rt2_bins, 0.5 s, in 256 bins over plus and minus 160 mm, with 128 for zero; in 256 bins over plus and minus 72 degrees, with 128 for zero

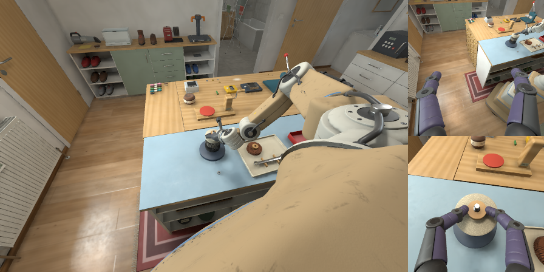R 423 -431 1011, 70 -30 -65, -39 -92 0, 28, tips 0 -21 145, 0 24 146. L 296 492 1346, 55 -66 -51, -73 -68 8, 126, tips 0 75 146, 0 -74 147. Base. Head -42 48. Camera 57 -26 1583, 50 -46 -74, -67 -74 1

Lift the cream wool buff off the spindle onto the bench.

0 129 128 172 128 128 128 228 128 128 128 128 128 128 128 128 128 128 128 128 0 128 128 128 128 128 128 128 128 128 128 128
